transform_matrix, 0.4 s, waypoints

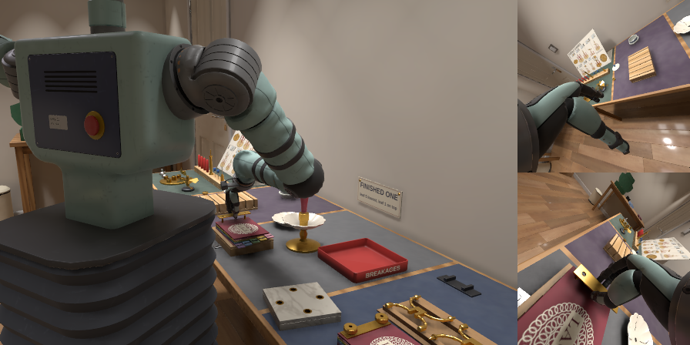R 465 38 874, 4 2 -100, 58 81 4, 17, tips 13 24 104, 18 53 105, 3 54 105. L 378 414 1104, 0 0 -100, -100 0 0, 81, tips 13 10 103, 18 -89 104, 3 -90 105. Base. Camera -559 -637 1289, 85 48 -23, 50 -87 0
right matrix: -0.813 0.581 0.036 0.465 0.582 0.813 0.019 0.038 -0.018 0.036 -0.999 0.874; gripper: 0.017; thumb: 0.013 0.024 0.104; index: 0.018 0.053 0.105; middle: 0.003 0.054 0.105
left matrix: -0.002 -1.000 0.000 0.378 -1.000 0.002 0.000 0.414 0.000 0.000 -1.000 1.104; gripper: 0.081; thumb: 0.013 0.010 0.103; index: 0.018 -0.089 0.104; middle: 0.003 -0.090 0.105
base: 0.000 0.000 0.000

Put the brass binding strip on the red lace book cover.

right matrix: -0.813 0.581 0.035 0.465 0.581 0.813 0.019 0.039 -0.017 0.035 -0.999 0.868; gripper: 0.002; thumb: 0.014 0.042 0.098; index: 0.017 0.041 0.101; middle: 0.004 0.047 0.103
left matrix: -0.001 -1.000 0.000 0.378 -1.000 0.001 -0.001 0.415 0.001 0.000 -1.000 1.104
